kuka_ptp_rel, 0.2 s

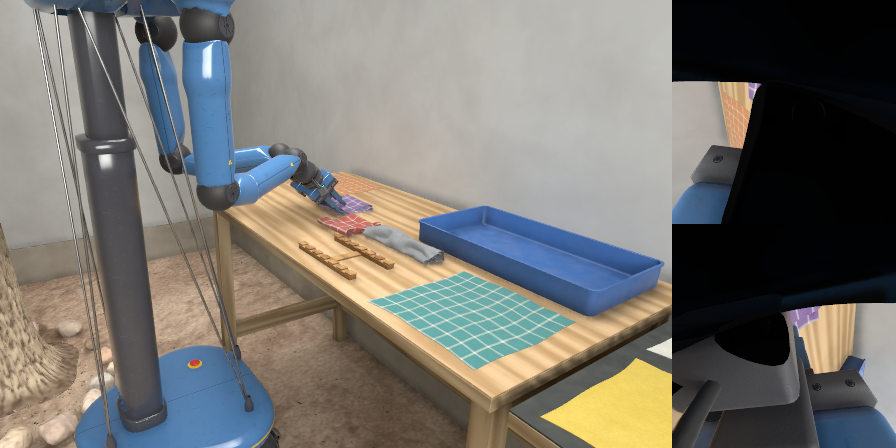R joints -27 -6 106 -22 -60 -54, 521 -69 30, 71 0 -71, 70 -8 71, 15. L joints -31 -2 102 -23 -59 -58, 531 29 29, 72 -4 -70, -69 6 -72, 15. Torso joints 670. Base. Camera -301 -1316 478, 52 79 -32, 84 -54 1

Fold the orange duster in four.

R: PTP_REL {A1 -0.89, A2 -1.21, A3 1.15, A4 -0.63, A5 -0.27, A6 0.97}
L: PTP_REL {A1 -0.73, A2 -1.22, A3 1.31, A4 -0.49, A5 -0.37, A6 0.72}
